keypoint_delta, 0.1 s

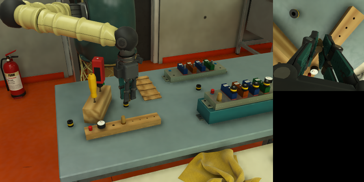R -46 565 898, 0 100 0, 54 0 -84, 13. Base. Camera 677, -1 52 85, 100 2 0

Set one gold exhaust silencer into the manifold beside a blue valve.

R530504544506501487498500514 B500500500
